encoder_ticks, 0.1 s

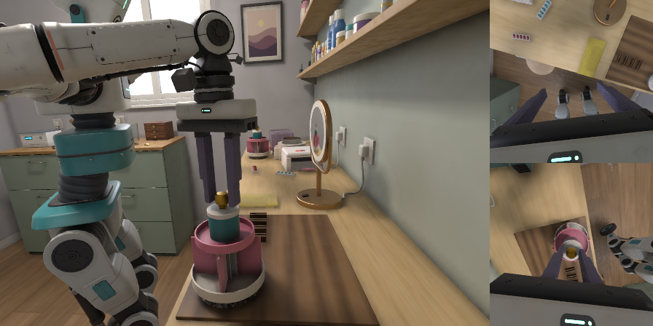R joints 110 99 -102 111 -90 98 -32, 318 -509 192, 0 0 -100, -69 72 0, 40. L joints 124 6 -110 83 -54 81 -112, 440 -12 291, 0 0 -100, 0 -100 0, 128. Torso joints 375. Base. Camera 228 -921 361, 30 92 -25, 94 -33 -5
3297,3176,892,3306,1025,3169,1685,40,3455,2121,795,2994,1429,2967,770,128,375,0,0,2048

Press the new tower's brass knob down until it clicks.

3298,3175,896,3307,1027,3174,1686,40,3455,2122,795,2994,1429,2967,771,128,376,0,0,2048
